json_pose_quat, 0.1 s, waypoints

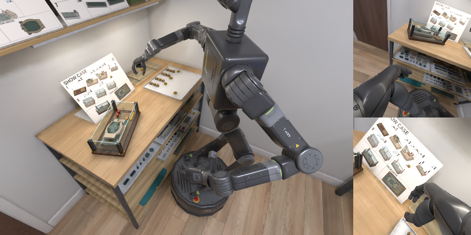R 430 -435 165, 7 -1 -100, 96 -28 7, 34, tips 15 23 125, 24 72 125, 6 71 125, -10 41 66, -21 39 59. L 152 257 55, -21 -72 -66, -97 9 21, 96, tips 15 12 123, 21 -106 124, 4 -106 125, -13 -107 122, -28 -104 102. Base. Camera 286 685 804, -8 -71 -70, -99 10 1
{"right": {"position": [0.430, -0.435, 0.165], "rotation": [0.023, 0.800, 0.599, 0.024], "gripper": 0.034, "thumb": [0.015, 0.023, 0.125], "index": [0.024, 0.072, 0.125], "middle": [0.006, 0.071, 0.125], "ring": [-0.010, 0.041, 0.066], "little": [-0.021, 0.039, 0.059]}, "left": {"position": [0.152, 0.257, 0.055], "rotation": [0.363, 0.644, -0.643, 0.200], "gripper": 0.096, "thumb": [0.015, 0.012, 0.123], "index": [0.021, -0.106, 0.124], "middle": [0.004, -0.106, 0.125], "ring": [-0.013, -0.107, 0.122], "little": [-0.028, -0.104, 0.102]}, "base": [0.000, 0.000, 0.000]}

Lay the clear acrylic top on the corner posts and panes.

{"right": {"position": [0.435, -0.542, 0.164], "rotation": [0.024, 0.842, 0.538, 0.019], "gripper": 0.033, "middle": [0.006, 0.070, 0.125]}, "left": {"position": [0.153, 0.257, 0.055], "rotation": [0.361, 0.644, -0.644, 0.200]}}
